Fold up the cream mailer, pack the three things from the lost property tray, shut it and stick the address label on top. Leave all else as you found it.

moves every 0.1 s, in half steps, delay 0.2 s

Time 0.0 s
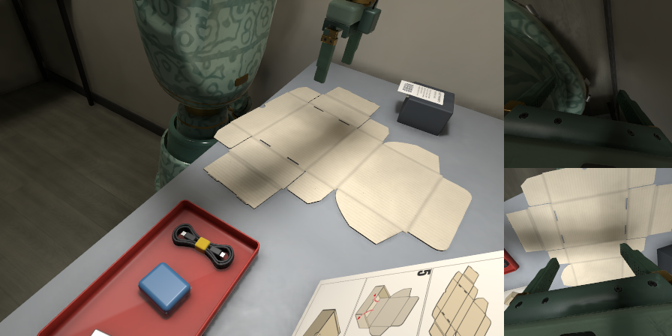C544 R549562388500600500563500577110e491503346 L507722525496600503584502554110e503596535

hold
R500494500 L500494500
R499478501e493472507 L501482499e497482503
R497460503499500499500e489450515 L504466498499500499500e496466504
R497448503e488442516 L501454499e492456509
R499448501e489446515 L500448500e487452515
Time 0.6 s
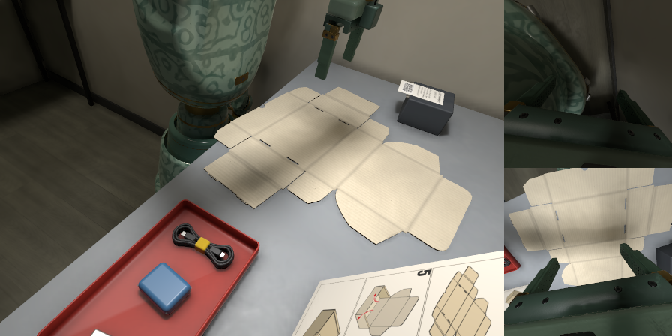C544 R549557389501600499563500577110e490497347 L508718525496600502584502554110e503592536

R501452499e491448513 L499450501e488454513
R501464499e494454513 L497460503e496462504
R501480499501500501500e498466509 L497476503501500501500e505474494
hold
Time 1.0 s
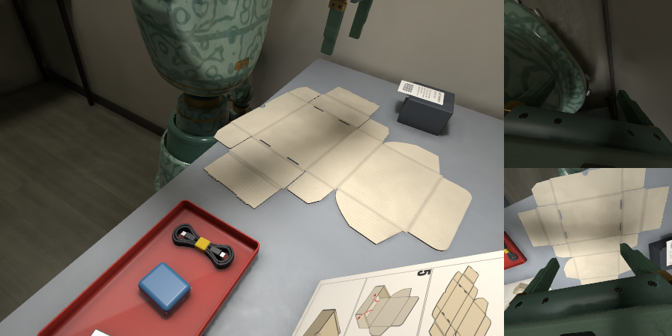C544 R549547389501600499563500577110e488486350 L507708525497600502584502554110e500582538

R501502499
hold
hold
L499498501
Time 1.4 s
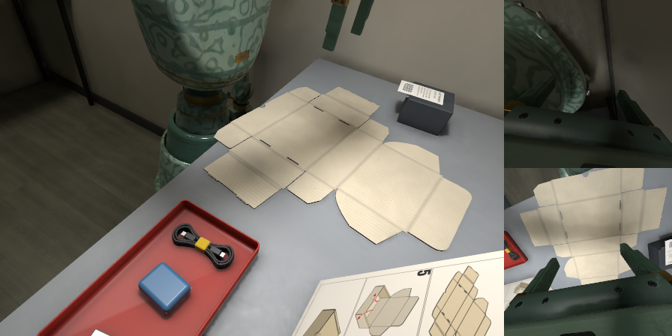C544 R549547388500600500563500577110e488484351 L507707525496600503584502554110e501581537

B499499501
B498494505
B495486511
B492477517
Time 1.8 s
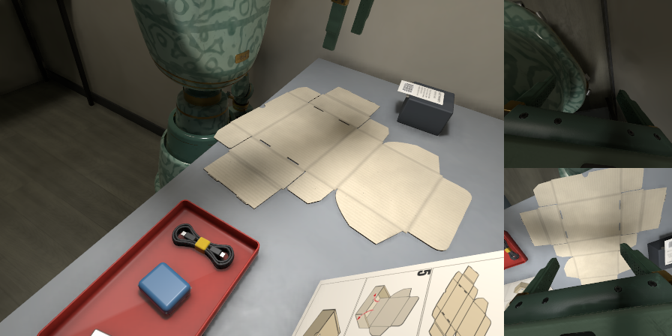C544 R549546389500600500563500578110e488484350 L506707525496600503584502555110e500581537

B490470522
B489465527
B487460531
B486456534
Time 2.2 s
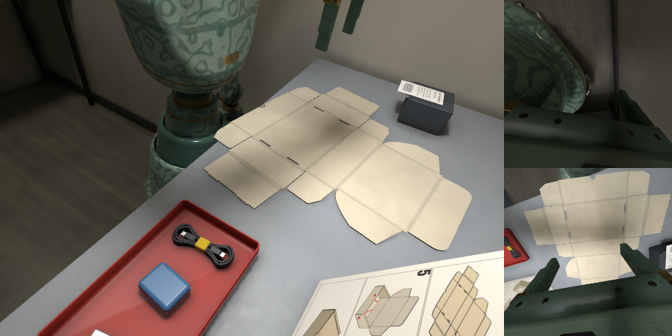C544 R543546386500600500558500582110e485484345 L492707520496600502580502560110e485581532

B485453536
B485453536
B485453535
B485456533
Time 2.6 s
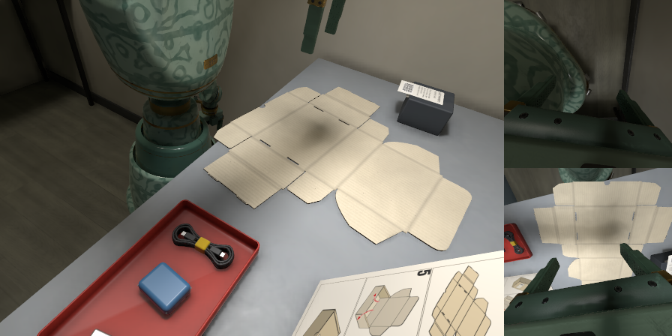C544 R535546382500600500549500587110e481484335 L470707510496600502573502568110e461581521

B486460531
B488464528
B491470523
B492477518
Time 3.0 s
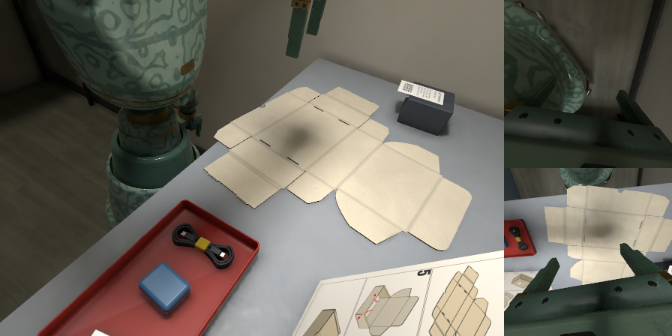C544 R527546378500600500540500592110e478484325 L450707499496600502567502575110e441581509

B494484512
B497492506
hold
hold
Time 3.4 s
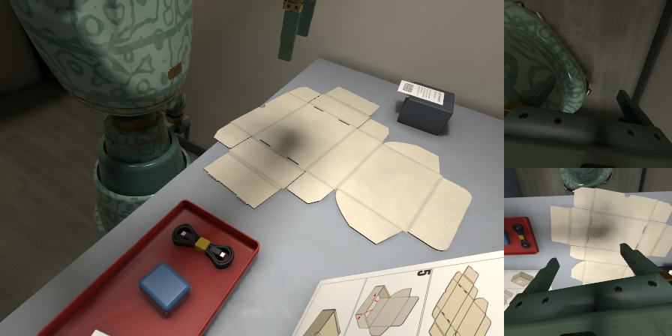C544 R524546376500600500537500593110e477484321 L443707494496600501564502577110e433581503

hold
hold
hold
hold
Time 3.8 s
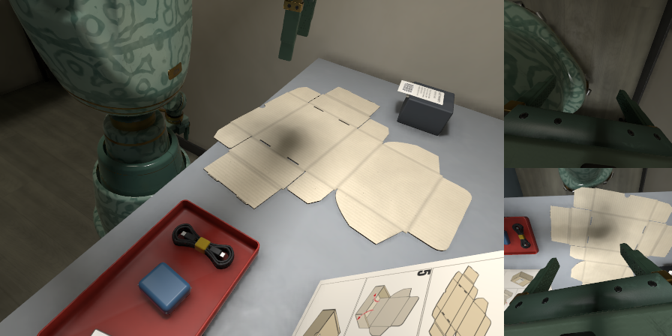C544 R524546376500600500537500593110e478484321 L443707494495600501564502577110e433581503

R509526505499506499492 L543480504497504494500
R519552509497512494500 L582460508495510487500
R523564510497514494500 L599450507492512485500
R523564510497516494500 L599448504492512485500
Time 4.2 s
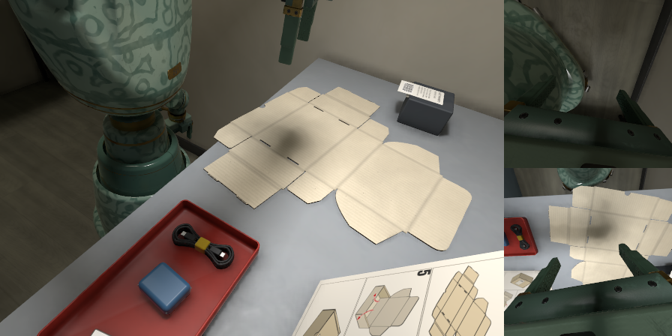C544 R526552377502600499541501591102e480487322 L452702494500600500566500575110e433579508

R522562509497516494500 L593446499492512488500
R522564509495514493500 L589442494494510489500
R523564510495514493500 L581434485497508492500
R522562512498514493500 L573430477497508494500
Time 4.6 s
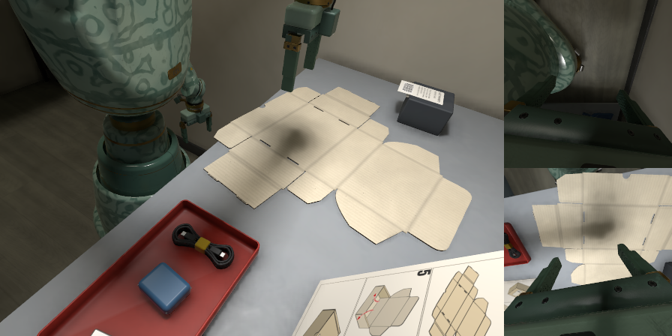C544 R531566379505600495551501586102e485495326 L472691495509599494572498569110e435574520

R520562510498514493500 L565424467498506496500
R522562509495516493500 L559420462500504497500
R522562509495516493500 L556416456500504500500
R523562510497514494500 L555416455501504501500
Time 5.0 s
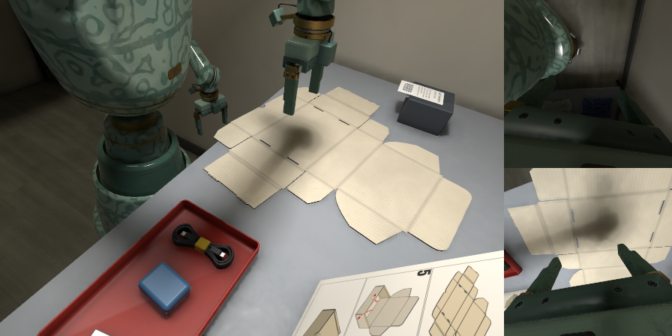C544 R536580381509599492560501580102e490503330 L486675488511599493575496566110e436572524

R520562508497512494500 L555416455501504501500
R517562508497510494500 L553416454
R513562504498508496500 L553416454501504501500
R508558500 L552416455501504501500
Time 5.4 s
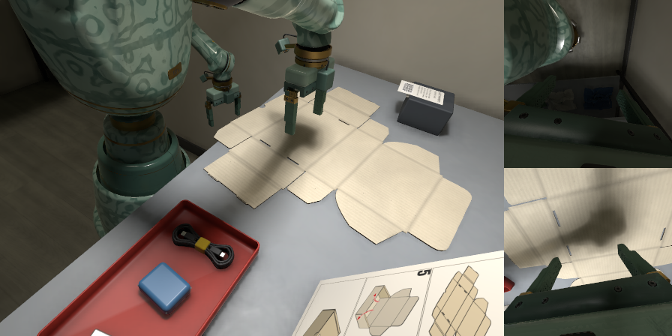C544 R541593383511599488567501574102e494512336 L497656479510599494577496564110e438574523

R504542498501502499500 L549414455501504501500
R501526499 L545410457501506501460
R500512500 L536408457503506503460
L528408460503508506460
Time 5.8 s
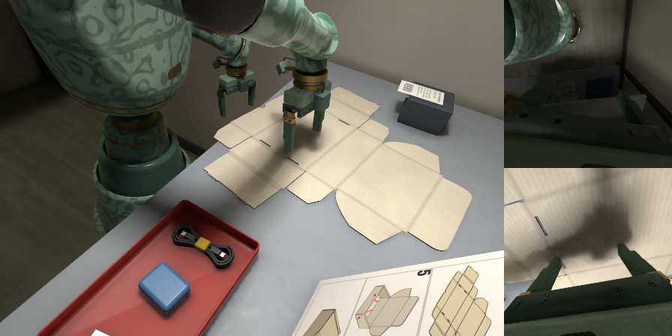C544 R542603383512599488569500572102e494518338 L507638469509599494580496561106e444580516

R500500500 L521410465503510506460
L514416467503510506460e518534392
L516426468503508503464e544524437
L514446475501508501500e604502552
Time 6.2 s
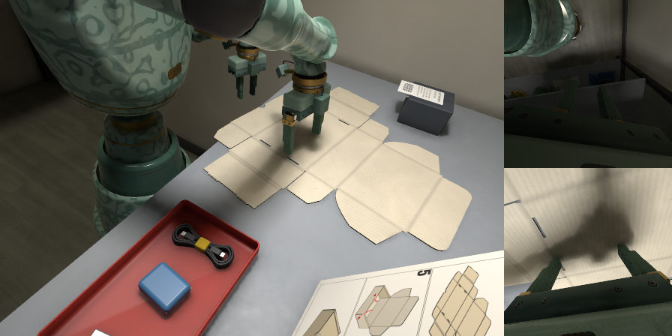C544 R542604383512599488569500572102e494519338 L511619462505600496584498555026e450588499

L509462487501506501500e641476615
L504466493502504504500
L502464489502504504500
L508458480502508504500
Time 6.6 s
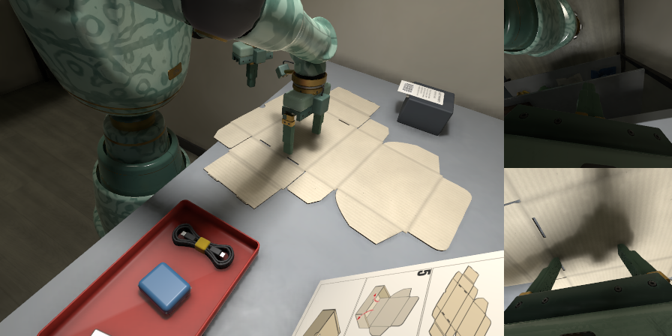C544 R542604383512599488569500572102e494519338 L513609458504600497586498551000e474585514

L523444469502512504500e662428524
L538436461503516506500e670412501
L546446458503518506500e632424477
L552464455502520504500e588448466
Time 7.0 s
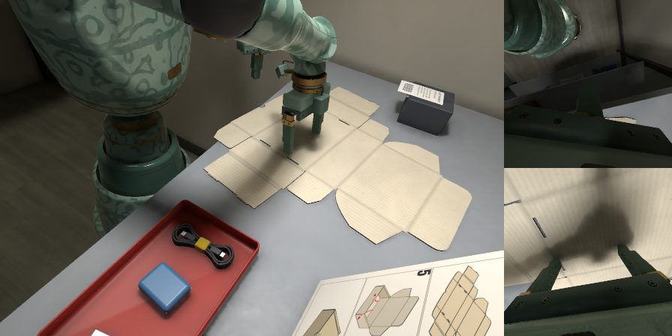C544 R542604383512599488569500572102e494519338 L518598452502600500590498543000e506570519

L557484452499520501500e559470459
L555502458499518501500e535488464
L534522474e508504480
L514532491e491514495
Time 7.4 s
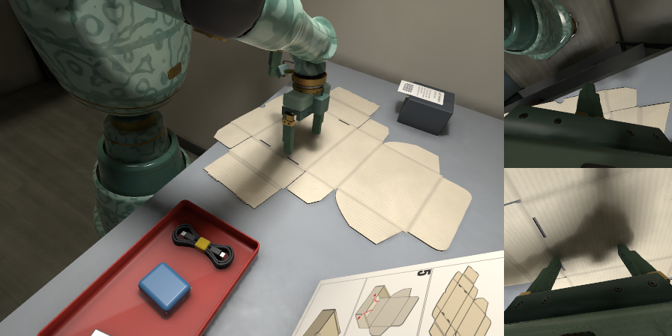C544 R542604383512599488569500572102e494519338 L529594443500600501596500530000e521563511

L501522499e487512502
L500506500499500499500e496504502
hold
hold
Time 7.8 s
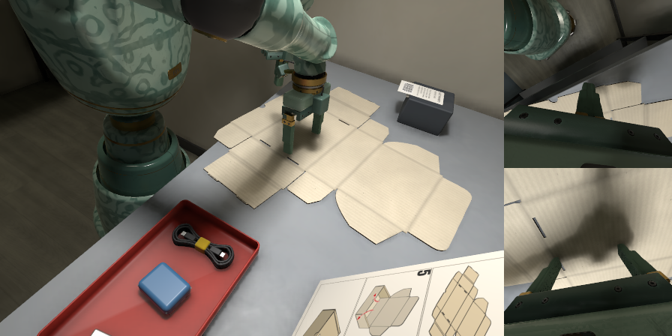C544 R542603383512599488569500572102e494519338 L531599441500600500596500528000e519564510

L496520502e487508505
L492540503e479514508
L493538502
L499524501
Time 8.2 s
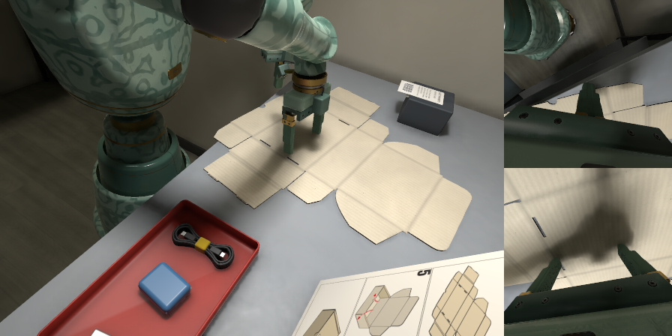C544 R542603383512599488569500572102e494519338 L530603441500600500596500528000e517566511

L500514500
L500508500
hold
hold
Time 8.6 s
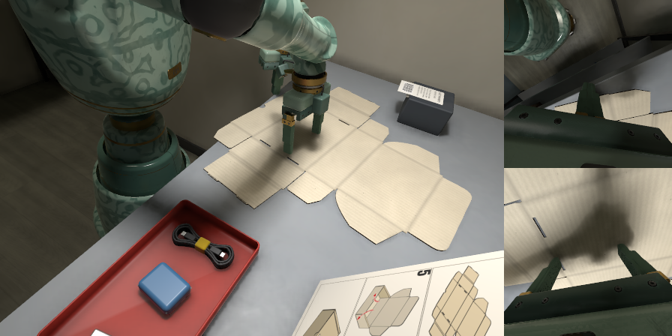C544 R542603383512599488569500572102e494519338 L530606442500600500596500528000e515567511

R500502500
R499514501
R499526501
R499526501
R500522500
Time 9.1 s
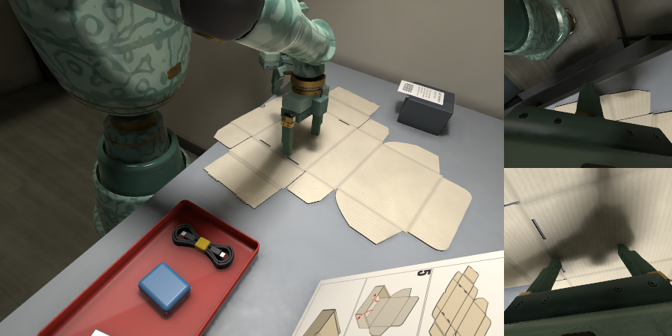C544 R541606383512599488569500572102e494520338 L530606442500600500596500528000e515567511

R500524500500500500500
R500526500
R500528500
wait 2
L500506500
L500502500
L504502496
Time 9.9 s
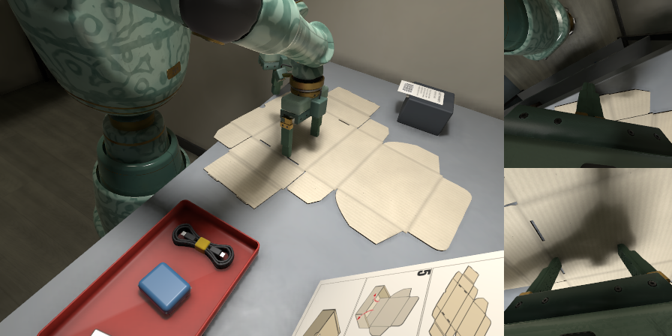C544 R541606383513598488569500572102e494520339 L530606442501600500596499528000e515568511

L510502492
L514502488
L516500488
L512498490
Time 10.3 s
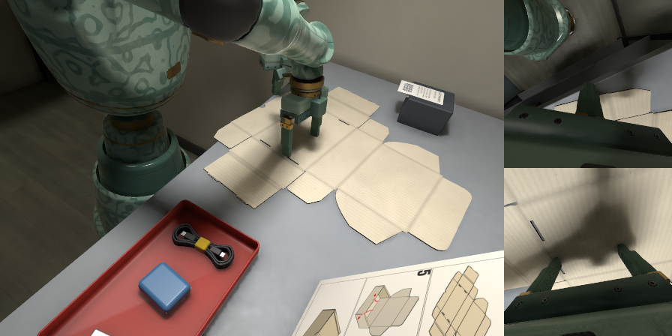C544 R541606383513598488569500572102e494520339 L531606441500600500596500528000e516567510

L507492495
L507484495
L507478495
L510472492
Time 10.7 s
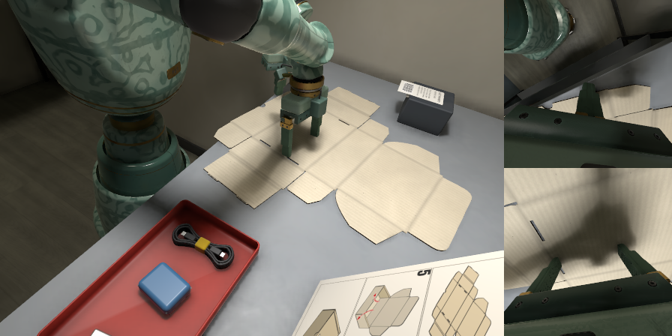C544 R541606383513598488569500572102e494520339 L532604440500600501596500528000e518566509

L514464488
L519456482496500502500
L524454476492500506500e525480488
L533456473486500509500e518486486
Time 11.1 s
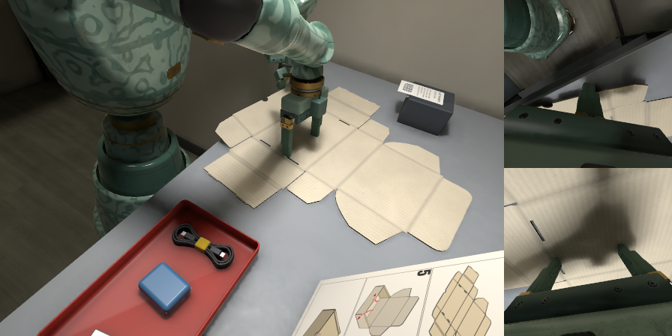C544 R541606383513598487569500572102e494520339 L534597438499600500596501529000e523561507

L540460468481500512500e511494485
L545476465476496508500e495514485
L548496462473490500500e477536484
L551512465473488491500e464550480
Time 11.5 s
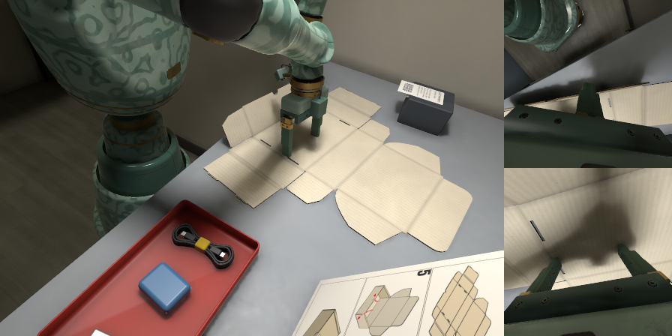C544 R541606383513598487570500572102e495520339 L540589432491599488595512529000e526560504

L554526468475486488500e456556477
R497530500 L554542471480486490500e453558471
L547540467481486491500
L540538471483486489500
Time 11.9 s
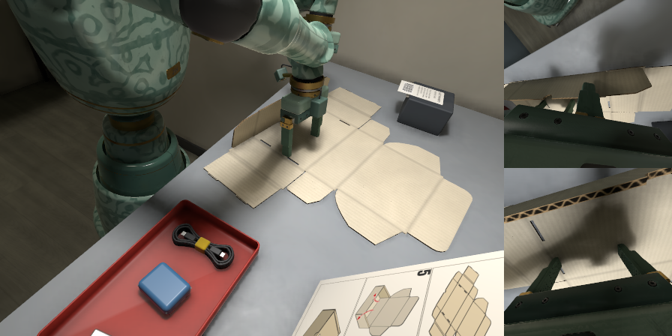C544 R541606383513598487570500572102e495520339 L550591425499595469593513534000e518570500

L536540476485486489500
L526538483490488493500
L518532492493492496500
R499530501 L514530497497494497500
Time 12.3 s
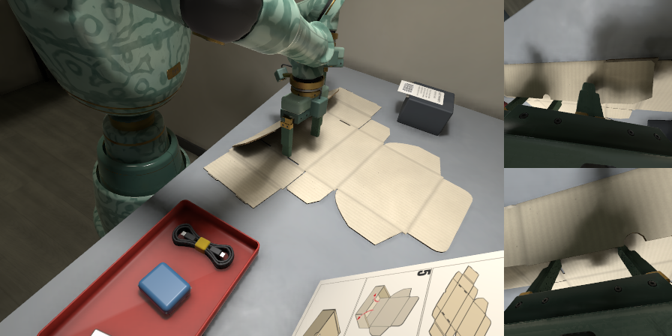C544 R542606383513598487570500572102e495520339 L556597420508591458590511541000e511577495

L513526498
R499532501
L509518502506498503500
L501500511512496508500
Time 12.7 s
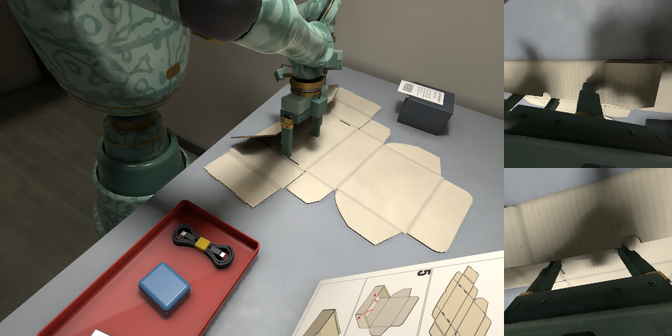C544 R542606383513598487570500572102e495520339 L556598419510589456590511543000e509578495

L490480523518492513500e530478503
L478474542523490507500e526474521
R497530500 L469478558524492497500e513476545
L475504575520492483500e480494563
